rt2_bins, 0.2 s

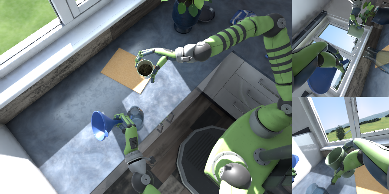R 639 206 341, 14 79 -59, 96 3 26, 82, tips 15 -9 144, 23 86 144, 6 89 144. L 564 445 314, 87 -1 -50, -38 64 -67, 10, tips 14 -29 146, 23 -55 144, 6 -54 144. Camera 331 520 1138, 26 -27 -93, -71 -71 1

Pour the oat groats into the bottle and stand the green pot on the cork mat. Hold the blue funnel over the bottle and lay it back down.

0 134 129 140 119 116 123 111 128 128 128 128 128 128 128 128 128 128 119 136 154 117 126 255 128 128 128 128 128 128 128 128 128
